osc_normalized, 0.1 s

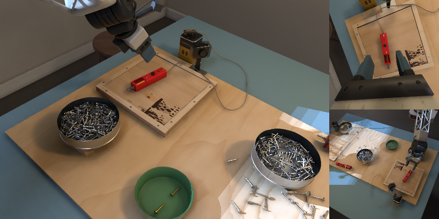R 1076 258 153, 52 -8 -85, -15 -99 0, 56. Camera 571 -215 601, 57 42 -70, 64 -77 6

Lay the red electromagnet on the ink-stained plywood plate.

[-0.001, 0.001, 0.004, 0.000, 0.000, 0.000, -0.18]
